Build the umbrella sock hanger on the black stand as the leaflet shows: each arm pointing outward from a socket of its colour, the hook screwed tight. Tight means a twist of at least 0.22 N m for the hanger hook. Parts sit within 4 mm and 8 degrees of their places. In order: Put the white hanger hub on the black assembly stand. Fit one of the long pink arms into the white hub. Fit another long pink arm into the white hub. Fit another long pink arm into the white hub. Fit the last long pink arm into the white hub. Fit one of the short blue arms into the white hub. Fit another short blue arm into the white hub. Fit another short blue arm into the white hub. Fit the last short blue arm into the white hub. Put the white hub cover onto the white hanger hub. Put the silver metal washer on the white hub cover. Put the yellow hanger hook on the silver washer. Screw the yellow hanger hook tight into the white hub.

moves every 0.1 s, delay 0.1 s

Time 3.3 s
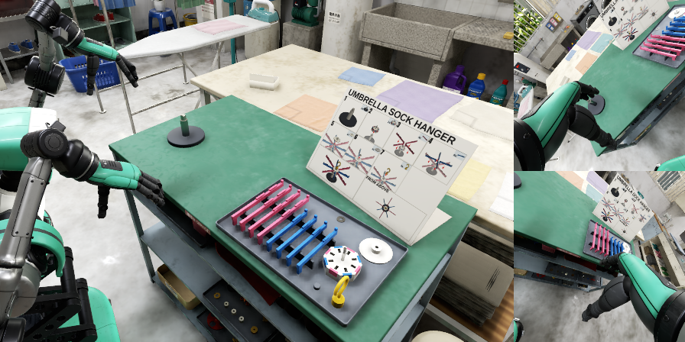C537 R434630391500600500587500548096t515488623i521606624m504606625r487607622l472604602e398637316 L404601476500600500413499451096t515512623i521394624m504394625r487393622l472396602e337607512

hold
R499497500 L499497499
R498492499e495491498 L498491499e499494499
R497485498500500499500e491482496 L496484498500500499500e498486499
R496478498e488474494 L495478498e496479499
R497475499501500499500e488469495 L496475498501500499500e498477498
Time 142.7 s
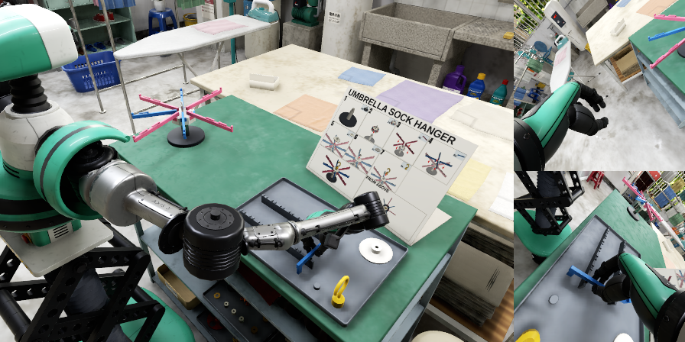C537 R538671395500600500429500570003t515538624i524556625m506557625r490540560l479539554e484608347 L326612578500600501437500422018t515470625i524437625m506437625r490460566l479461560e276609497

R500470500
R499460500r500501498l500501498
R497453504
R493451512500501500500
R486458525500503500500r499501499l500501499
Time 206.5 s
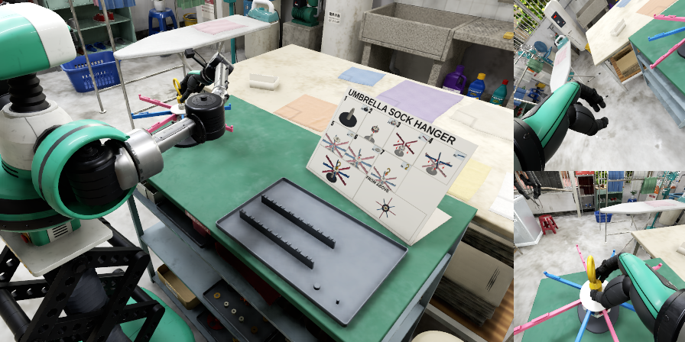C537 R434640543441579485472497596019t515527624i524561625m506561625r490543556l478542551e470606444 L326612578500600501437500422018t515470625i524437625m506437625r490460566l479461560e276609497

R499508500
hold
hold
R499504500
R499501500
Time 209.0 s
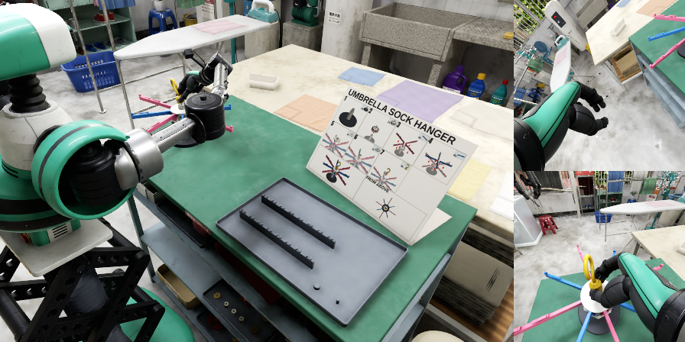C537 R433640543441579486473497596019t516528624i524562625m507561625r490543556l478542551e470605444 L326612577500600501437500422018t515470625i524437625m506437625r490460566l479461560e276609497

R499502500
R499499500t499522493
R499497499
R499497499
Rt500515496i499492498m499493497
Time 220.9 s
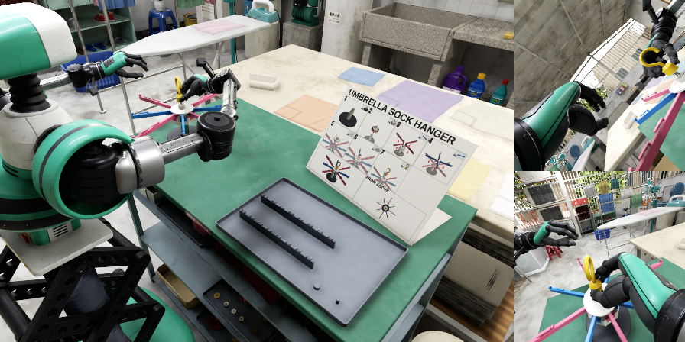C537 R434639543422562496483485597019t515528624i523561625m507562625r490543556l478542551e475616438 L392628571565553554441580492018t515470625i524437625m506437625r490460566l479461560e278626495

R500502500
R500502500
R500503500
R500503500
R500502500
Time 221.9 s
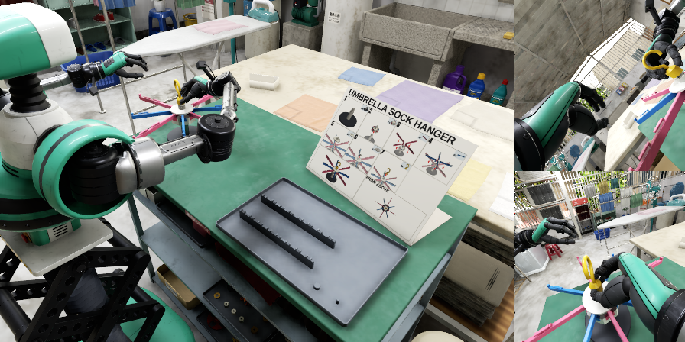C537 R434641543422562496483485597018t515528624i524560625m506562626r490543556l478542551e475617438 L392628571565553554441580492018t515470625i524437625m506437625r490460566l479461560e278626495

hold
hold
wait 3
R499500500
hold
hold
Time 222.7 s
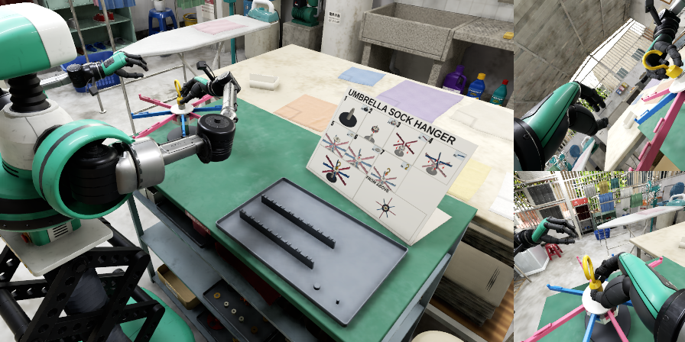C537 R434641543422562496483485597018t515528624i524560625m506562626r490543556l478542551e475617438 L392628571565553554441580492018t515470625i524437625m506437625r490460566l479461560e278626495

hold
hold
Re498510500
Re496516500
Re494519501
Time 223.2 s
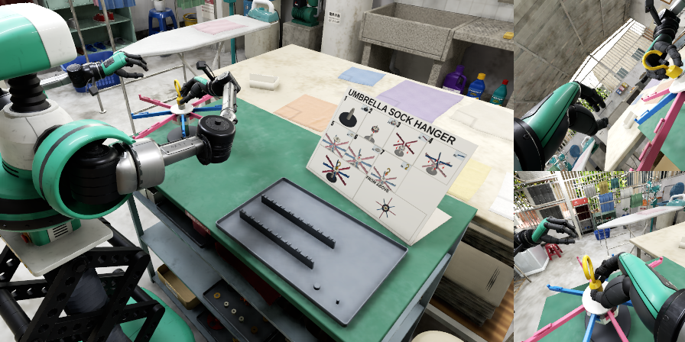C537 R434642543422562496483485597018t515528624i524560625m506562626r490543556l478542551e474620438 L392628571565553554441580492018t515470625i524437625m506437625r490460566l479461560e278626495

Rt501515496m500490495e493517501
Rt501514497m500491496e493515501
R500501499
R500502500
R500502500
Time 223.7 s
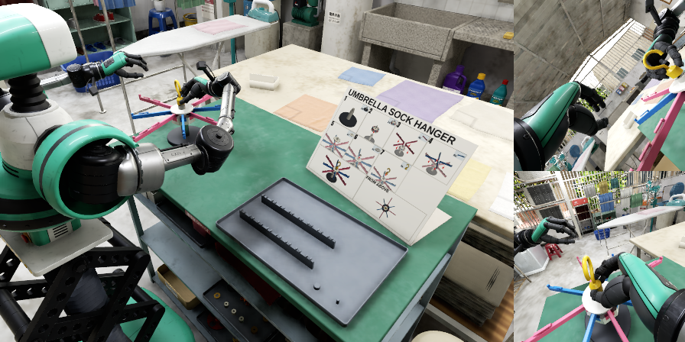C537 R434642543422562496483485597019t514527625i524560625m506562625r490543556l478542551e472626439 L392628571565553554441580492018t515470625i524437625m506437625r490460566l479461560e278626495

R499502499
R499502499500503500500t502517495m499491496
R500502499500507500500t502520494i498493497m499490495
R501503498500513500500t502522493i498492497m500489495
R500502497500517500500t502521494i498491497
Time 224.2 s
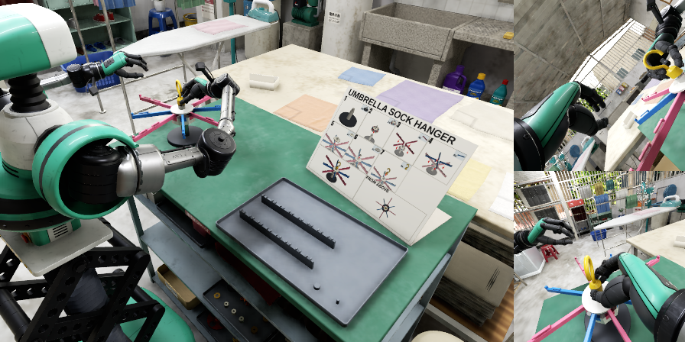C537 R434642543422562503492485598018t514528624i524560625m506562625r490543556l478542551e475627435 L392628571565553554441580492018t515470625i524437625m506437625r490460566l479461560e278626495

R500502497500520500500
R499503497499521500500
R499503497499522500500
R499503496499522500500
R498504496500522500500
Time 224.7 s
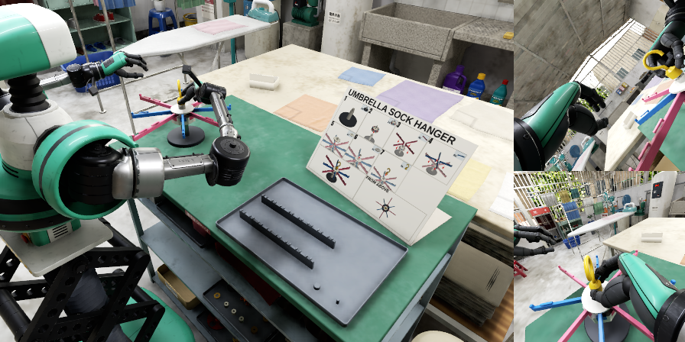C537 R434642542430562534531485594018t515528624i524560625m507562625r490543556l478542551e485623423 L392627571565553554441581492018t515470625i524437625m506437625r490460566l479461560e278626495

R498504496500521500500
R498504497500521500500
R499503498499522500500
R499503498499523500500
R499503498499523500500
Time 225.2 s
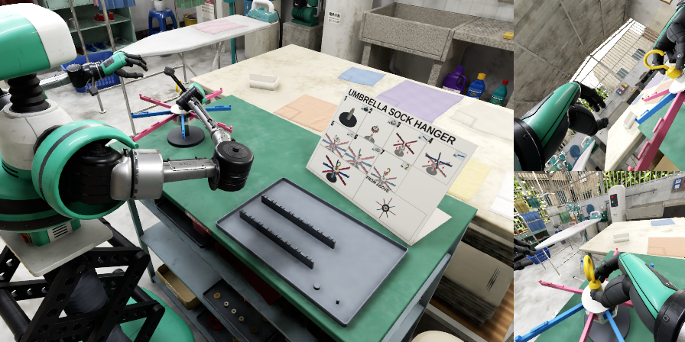C537 R434642542447562557563484576018t515528624i524560625m507562625r490543556l478542551e485628421 L392628571565553554441581492018t515470625i524437625m506437625r490460566l479461560e278626495

R498504498500522500500
R498504499500522500500
R498504499499523500500
R498503499499523500500e483507520
R498503499499522500500
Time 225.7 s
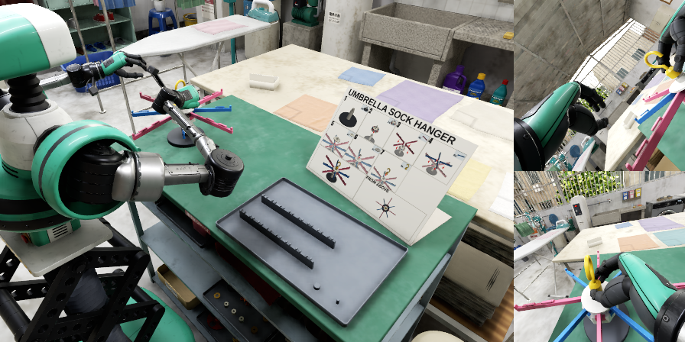C537 R434642541469562572585484550018t515528624i524560625m507562625r490543556l478542551e477635428 L392627571565553554441580492018t515470625i524437625m506437625r490460566l479461560e278626495

R498504499500522500500e480501523
R498504499499523500500e479498524
R498504499499522500500e477496525
R498504500499521500500e476498524
R499504500499519500500
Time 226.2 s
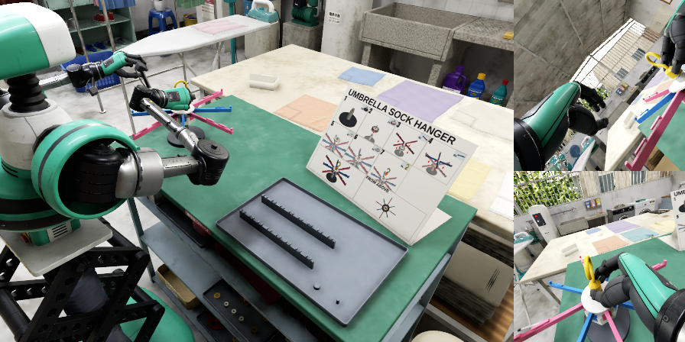C537 R433642541497562579598485515018t515528625i524560625m507562625r490543556l478542551e467635439 L392628571565553554441581492018t515470625i524437625m506437625r490460566l479461560e278626495

R500504500499515500500
R500504500499510500500
hold
R502504500499502500500
hold
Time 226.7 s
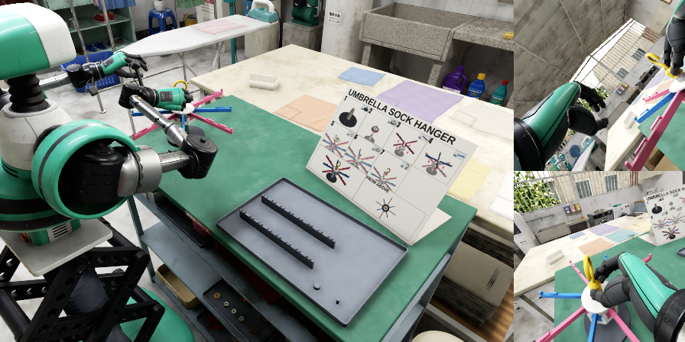C537 R433642541509562578599485500018t515528625i524560625m507562625r490543556l478542551e461635443 L392628571565553554441581492018t515470625i524437625m506437625r490460566l479461560e278626495

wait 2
R502503500t501515496i499494498m499492497
R501502501t500504499i500498499m500498499
R501501501t500499500i500501500m500501500
Rt500499500i500501500m500502500
R501501500499496500500t500498500i500502500m500502500
R502501500498489501500t500498500i500503500m500503500
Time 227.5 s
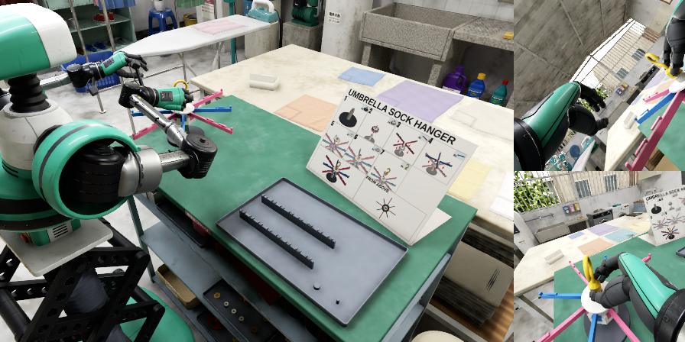C537 R433642541508562578599485502023t516526625i525562625m507564625r490543556l478542551e461635443 L392628571565553554441581492018t515470625i524437625m506437625r490460566l479461560e278626495

R504501501497480502500t500495500i500508500m500507500r500499502l500499501
R505501502496473503500t499489499i499513500m500512500r500498504l500498504e531497474
R505501502495468503500t499489499r500497505l500499503e534494470
R504500502494465502500t499494499r500499506l501499505e532491470
R503500502493463501500t500501500e528489473
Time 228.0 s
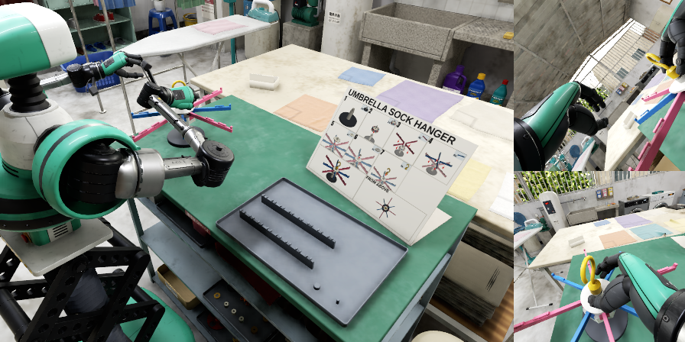C537 R434643541472568567588491547047t515514624i524575625m507576625r490540561l478540555e475633431 L392628571565553554441580492018t515470625i524437625m506437625r490460566l479461560e278626495

R503499503493462501500r500500504l500500503
R503500504494463501500l500500502
R502499505494463501500r500500502l500500502
R502499505496464500500
R502498505497464500500r500500501
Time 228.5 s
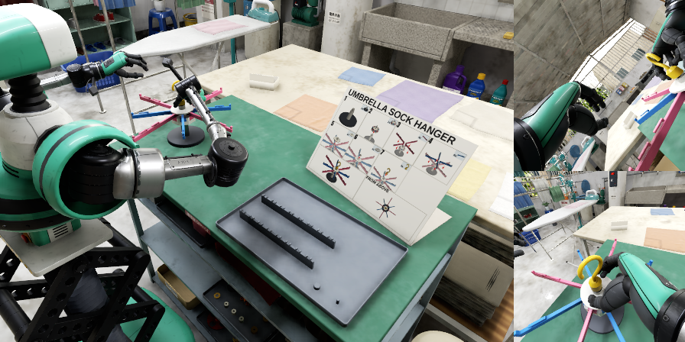C537 R433644542439574529543499590045t515517624i524576625m507576625r490541565l478540559e482626427 L392627571565553554441580492018t515470625i524437625m506437625r490460566l479461560e278626495

R501498505499465500500l500499501
R501497505501465500500
R500499504501467500500
R499499503501470500500
R498499502501477500500
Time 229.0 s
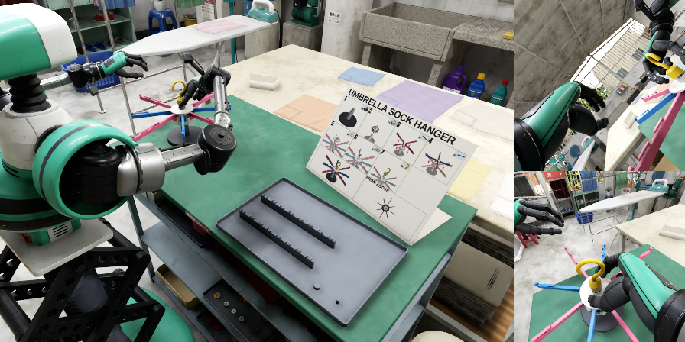C537 R434644543434574490486501599045t515517624i524576625m507576625r490540566l478539560e471623441 L392628571565553554441580492018t515470625i524437625m506437625r490460566l479461560e278626495

R499500501501485500500
R500499501500492500500
hold
hold
hold
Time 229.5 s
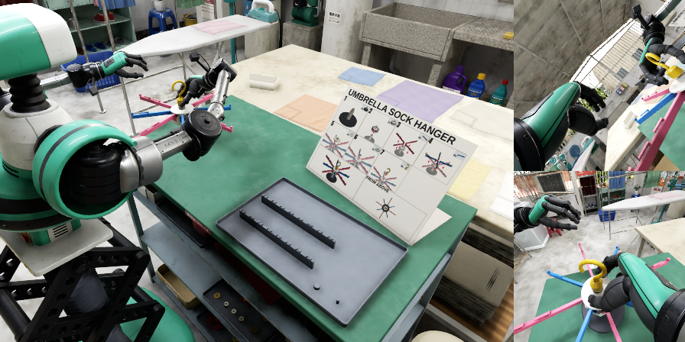C537 R433643543436574481471500596045t515517624i524576625m507576625r490540566l478539560e464619447 L392628571565553554441580492018t515470625i524437625m506437625r490460566l479461560e278626495

hold
R501501500t500505500i500496500m500495500
hold
Rm500495500
R500500500500501500500t500504500i500496500m500495500
R501500499500504500500m500495500
R501500499500508500500t500504500i500497500m500495500
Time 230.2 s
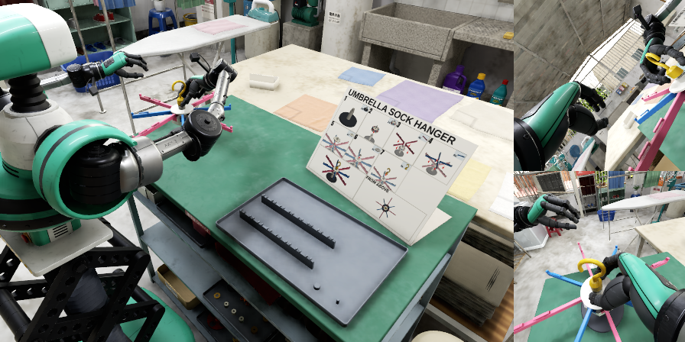C537 R433644543435574481473500596033t515522624i524571625m507569625r490540566l478539560e465620446 L392628571565553554441580492018t515470625i524437625m506437625r490460566l479461560e278626495

R501500498500513499500t500504500i500497500m500495500
R501500497500518500500t500504500i500497500m500495500e525509474
R501500496500522500500t500504500i500497501m500495500
R500500496500524500500t500504500i500497501m499500500
R499500496500525500500t500499500i500496500
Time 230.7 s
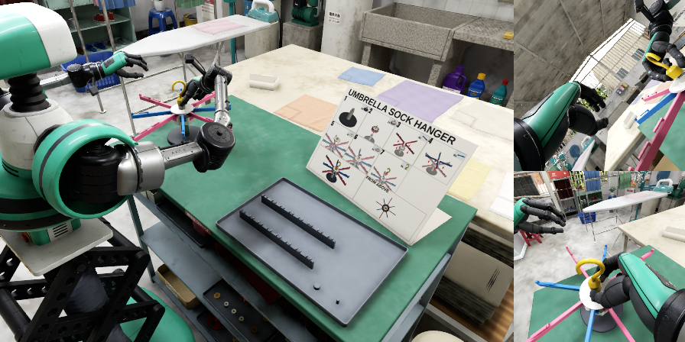C537 R434644543433575501501500600024t515527624i524567626m507564626r490540566l478539560e477624434 L392628571565553554441580492018t515470625i524437625m506437625r490460566l479461560e278626495

R499500496500525501500t500501500i500498500m500497499
R498500497500525501500t501509498i499495499m500493498r500500499l501500499
R498500497500525500500t502518495i499492497m500490496r500500497l501500497
R498500497500525500500t503523493i498489496m499488495
R498500497499525500500r500500497
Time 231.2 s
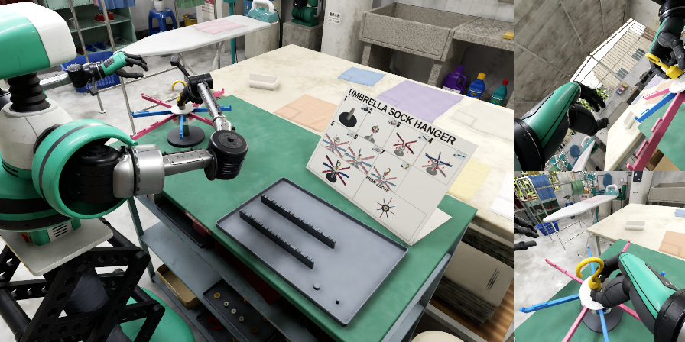C537 R434644542440575529543499590021t514528624i524565626m506563625r490540564l479539558e483622427 L392628571565553554441580492018t515470625i524437625m506437625r490460566l479461560e278626495

R498500498499525501500i498489497r500500497l501501497
R498500498500525501500m500490496
R498500498500526500500r500500497e492502512
R498500499499526500500t504522493r500500497l500500498
R498500499499526500500
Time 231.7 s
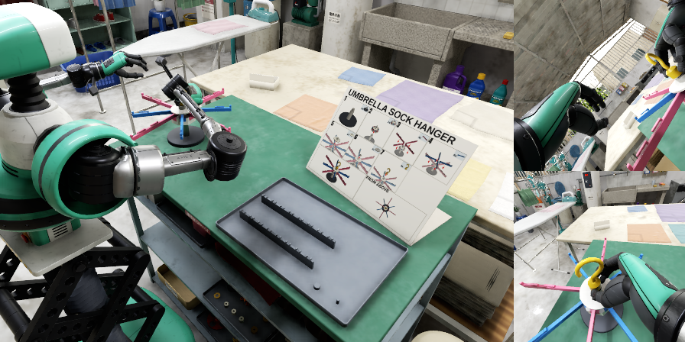C537 R434644541458574552577500563020t514528624i524565625m506562625r490540560l479540554e480624431 L392628571565553554441580492018t515470625i524437625m506437625r490460566l479461560e278626495

R497500499500526500500r500501497l500500498
R497500500500526500500
R498500500499525500500e477497525
R498500501499525500500m499491497r499501499l500501499
R498500501499526500500
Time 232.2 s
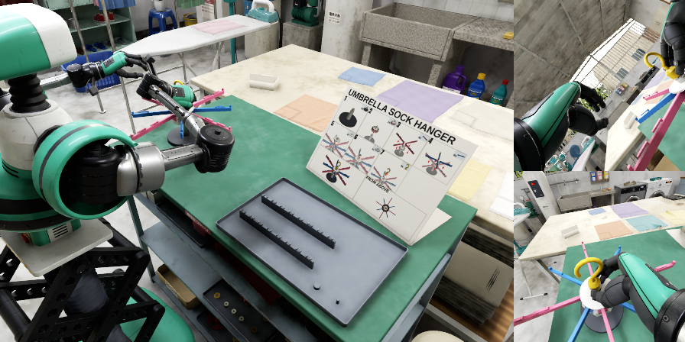C537 R433644541483574565597500525020t514528624i524565625m506561625r491541557l479540552e470624441 L392628571565553554441580492018t515470625i524437625m506437625r490460566l479461560e278626495

R497500501499527500500 L500500500
R497501500499526500500m500492497r500501499l500501499e469490524
R498501501499524500500e471481522
R499501501499522500500e473477520
R499501501498518500500e477482515
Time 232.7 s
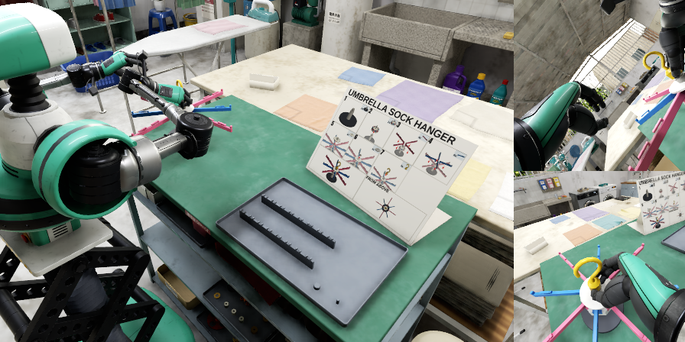C537 R432643541512573567599500483019t514528624i524565626m506561625r490542556l478542551e455618452 L392628571565553554441580492018t515470625i524437625m506437625r490460566l479461560e278626495

R500501501499513500500
hold
R502501501499503501500
hold
hold
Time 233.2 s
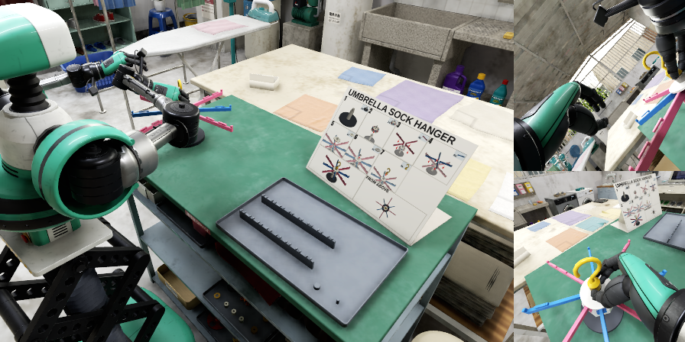C537 R432643541521574564595500468019t514528624i524565626m506561625r490542556l478542551e451616454 L392627571565553554441581492018t515470625i524437625m506437625r490460566l479461560e278626495

Rt506522493r500501500
hold
hold
Rt502512497i499494498m500496498
Rt499500500i500499500m500500501r500499500
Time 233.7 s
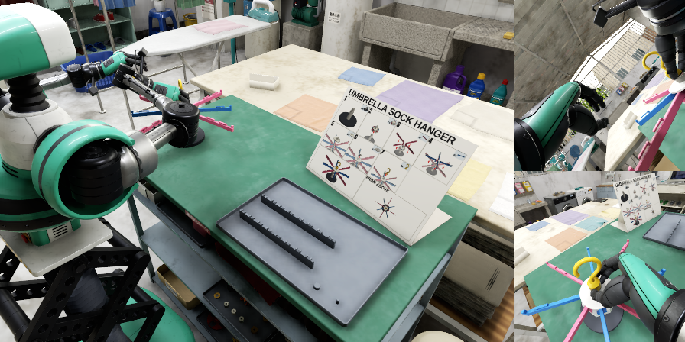C537 R432643541521574564595500468022t514526625i524565626m506561625r490542556l478542551e451616454 L392627571565553554441580492018t515470625i524437625m506437625r490460566l479461560e278626495

Rt500499500i500501500m500501500
R501501500t500499500i500502500m500502500
Rt500499500i500503500m500503500
Rt500498500i500503500m500503500
Rt501492500i500508500m500511500r500499504l501498502
Rt501488499i500509500m500513500l500498505
Rt502490499r500498508l500499504
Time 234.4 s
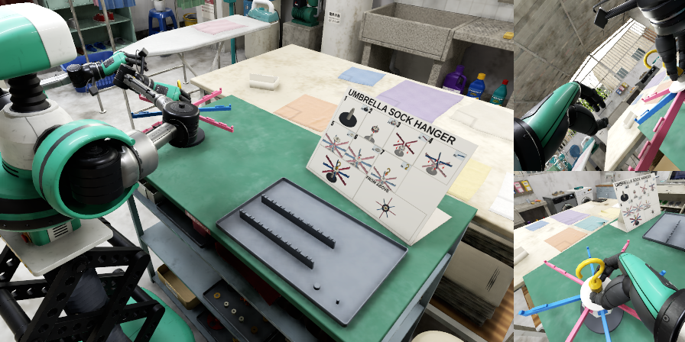C537 R433644541521574564595500468039t514519624i524573626m506572625r490541559l479540553e451616454 L392628571565553554441580492018t515470625i524437625m506437625r490460566l479461560e278626495

Rt501497500l500499503
Rt500502500l500500502
Rr500500502
R500500500r500500502l500500502
hold
R500500500500497500500l501500502e505494499
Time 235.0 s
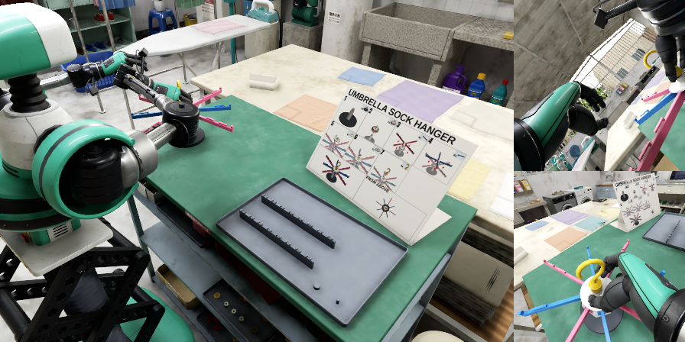C537 R433644541521574563595500468045t515517624i524577626m506577625r490540566l478539557e451616455 L392628571565553554441580492018t515470625i524437625m506437625r490460566l479461560e278626495

R501500499500493500500e512491496
R503499499500487500500l501500502
R504499500500479500500
R504499500500473500500
R504499499500469500500e540498473
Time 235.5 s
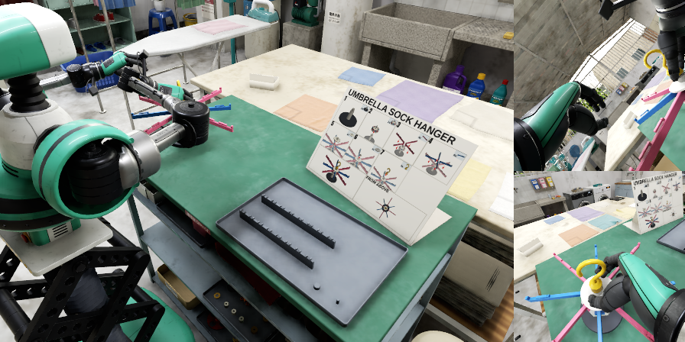C537 R433644542503574567600500495045t515517624i524577626m506577625r490540566l479539560e462614449 L392628571565553554441580492018t515470625i524437625m506437625r490460566l479461560e278626495

R504499500500467500500e539496470
R505499501501467500500
R504499501501467500500
R504500502500467500500
R504500503500466501500e521498474
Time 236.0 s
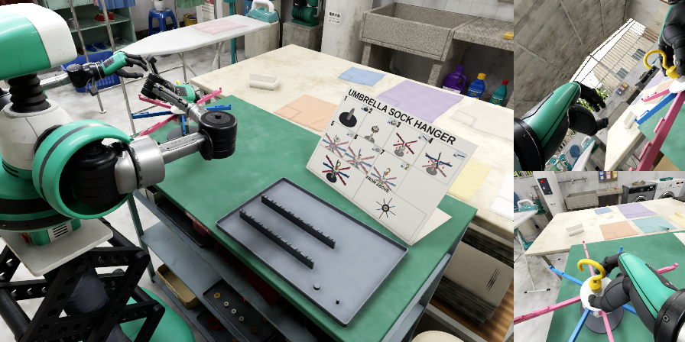C537 R433644542467575558587499550045t515517624i524577626m506577625r490540566l479539560e479614434 L392628571565553554441580492018t515470625i524437625m506437625r490460566l479461560e278626495

R504500503500466501500
R504499503500467501500
R503498503500467500500
R503498504501467500500
R502498505501468501500
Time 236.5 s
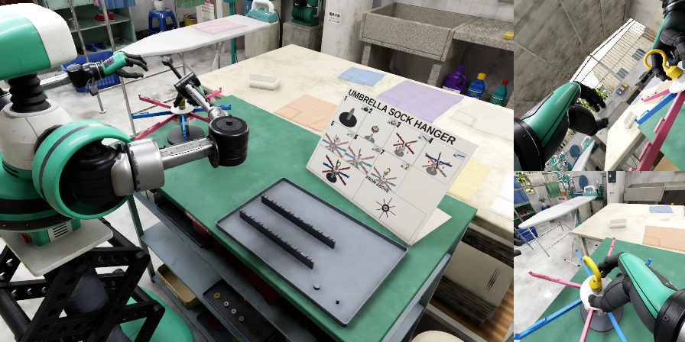C537 R434644542439575526540500592045t515517624i524577626m506577625r490540566l479539560e484612427 L392628571565553554441580492018t515470625i524437625m506437625r490460566l479461560e278626495

R502499505501469501500
R500499505500468500500
R500499504500468500500e476509529
R498499504501469501500e470502533
R499499503501473501500
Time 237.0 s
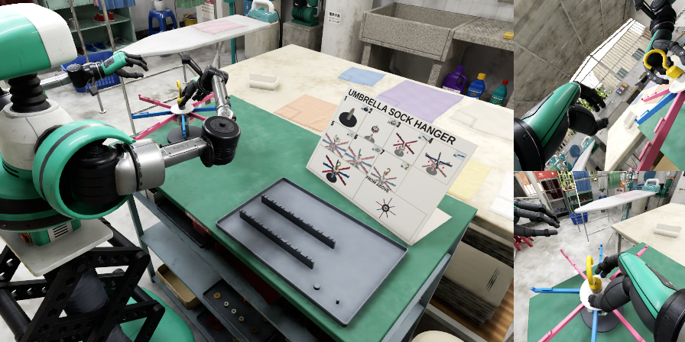C537 R434644543433574494492501600045t515517624i524577626m506577625r490540566l479539560e475617438 L392628571565553554441580492018t515470625i524437625m506437625r490460566l479461560e278626495

R498499502501480500500
R499499501501488499500
hold
R501500499500499500500
R501501499
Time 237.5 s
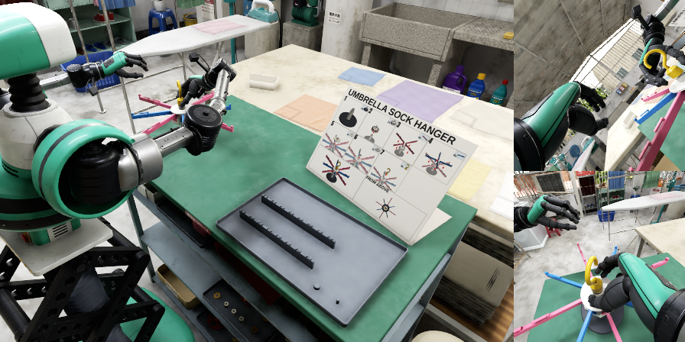C537 R433644543436574481472500596045t515517624i524577626m506577625r490540566l479539560e466615446 L392628571565553554441580492018t515470625i524437625m506437625r490460566l479461560e278626495

hold
hold
hold
R500499500t500504501i500494500m500495500
hold
Rt500505500i500494500m500495500
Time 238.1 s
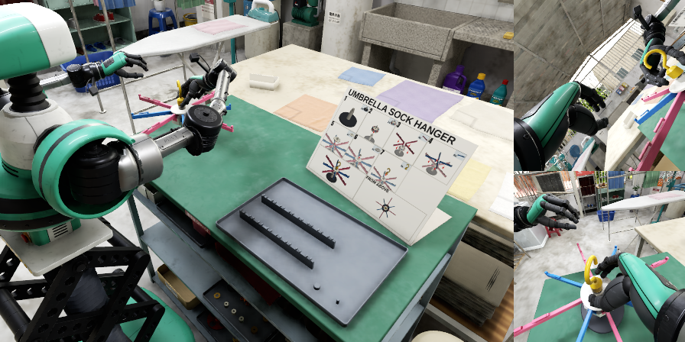C537 R433644543435574481472500596037t515520625i524572626m506573625r490540566l479539560e466615446 L392628571565553554441580492018t515470625i524437625m506437625r490460566l479461560e278626495

Rt500505500i500494500m500495500
Rt500505500i500494500m500495500
Rt500504500i500494500m500495500
Rt500505500i500494500m500495500
Rt500506500i500494500m500495500
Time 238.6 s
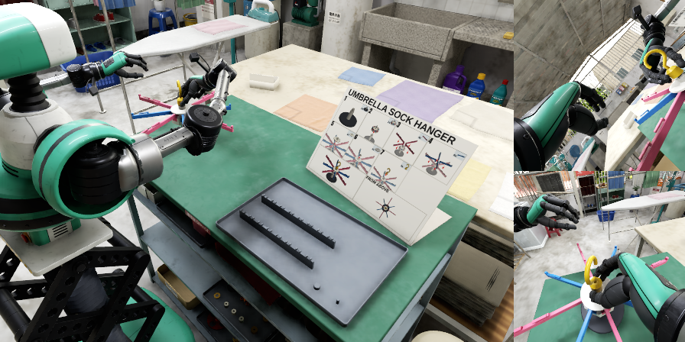C537 R433644543435574481472500596025t515525625i524565626m506566625r490540566l479539560e466615446 L392628571565553554441580492018t515470625i524437625m506437625r490460566l479461560e278626495

Rt500501500i500498500m500495500
Rt500504499i499496499m500499500
Rt501513497i499492498m500496498r500501498l500500498
Rt502522493i498489496m500493496r500500497
Rt502524492i498487495m500490495l500500497
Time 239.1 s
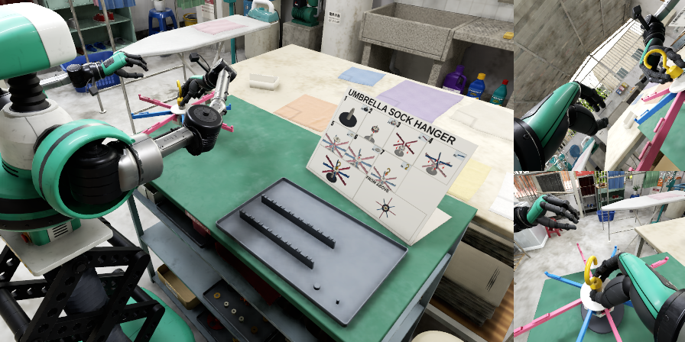C537 R433644543436574481472500596021t515527625i524563626m506564625r491540564l479539558e466615446 L392628571565553554441580492018t515470625i524437625m506437625r490460566l479461560e278626495

Rt502524492i498487495m500490496r500500497
R501500500500501500500r500500497l501500497
R501500500500505500500i498487496
R501499499500510500500r500500497l501501498
R501499497500515500500l500500498
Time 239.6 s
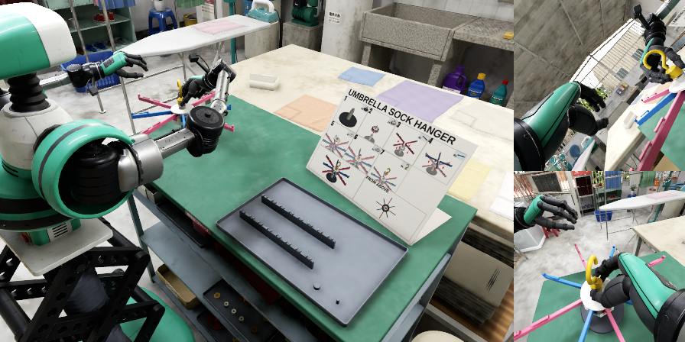C537 R433644543435574485479500598021t515528624i525563626m507564625r491540561l479539555e469616444 L392628571565553554441580492018t515470625i524437625m506437625r490460566l479461560e278626495

R501500497500520500500
R501500497500523500500m499489496r499501497l500500498e528495472
R501500497500525500500
R500500497500525500500
R500500497500525500500r500501499l500501499
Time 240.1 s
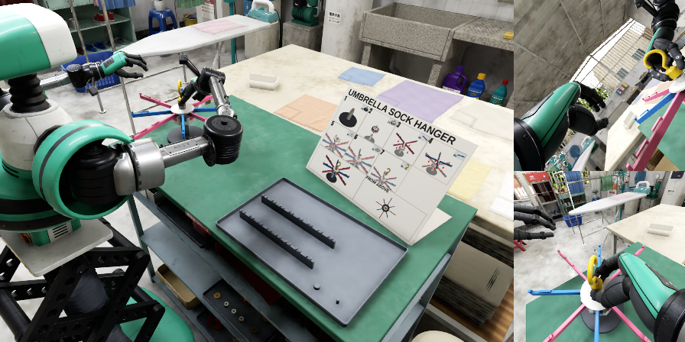C537 R434644543435575512518500598021t515528624i525562626m506564625r490541557l479540552e482613431 L392627571565553554441581492018t515470625i524437625m506437625r490460566l479461560e278626495

R500501497500525501500
R499501497499525501500
R499501497499525501500t503523493r500501499l500501499
R499501498499525500500
R499501498500526500500
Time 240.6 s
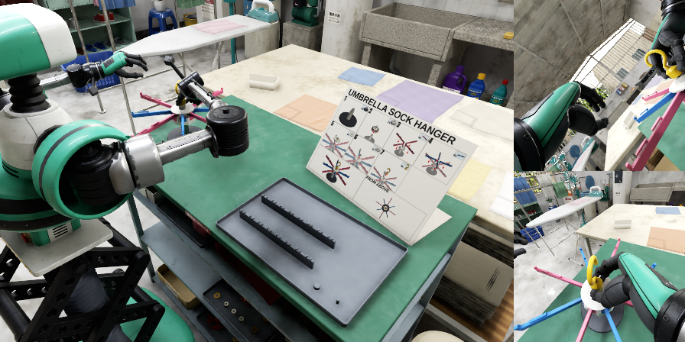C537 R434644542445574538557500582021t515528624i525562626m506564625r490542556l478542551e485605427 L392628571565553554441581492018t515470625i524437625m506437625r490460566l479461560e278626495

R499501498500526500500
R499501498500526500500
R499501499499526500500e487500518
R498501499499526500500
R498501499499526500500
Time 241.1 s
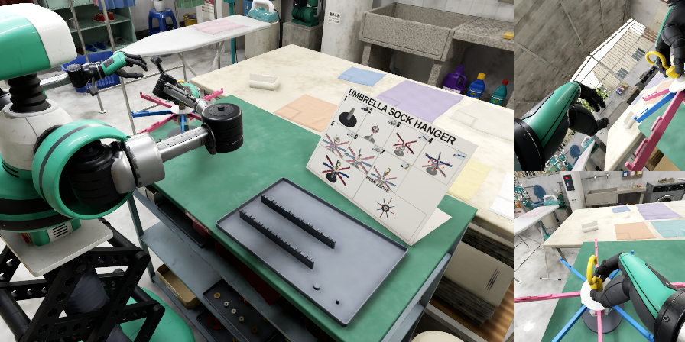C537 R433643542467574558587500550021t515528624i525562626m506564625r490542556l478542551e480606434 L392628571565553554441580492018t515470625i524437625m506437625r490460566l479461560e278626495

R498501499500526500500
R498501499500525500500e476499524
R498501500499525500500
R498501500499526500500
R498501500499526500500
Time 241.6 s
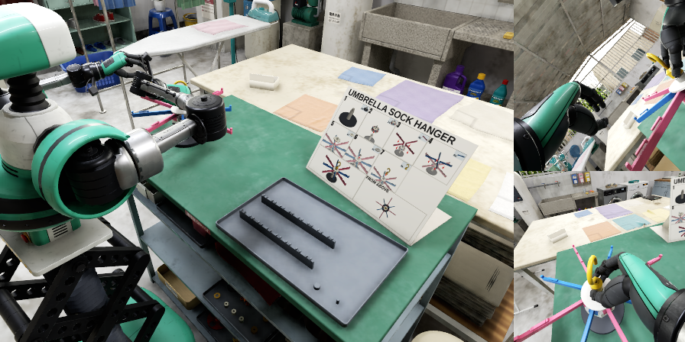C537 R433643542495574567600500508020t515527625i525562626m506563625r490542556l478542551e467606446 L392628571565553554441580492018t515470625i524437625m506437625r490460566l479461560e278626495

R498501500500525500500e468501522
R498502501500523500500
R498501501500519500500
R499501501499514500500
R500501501499509500500
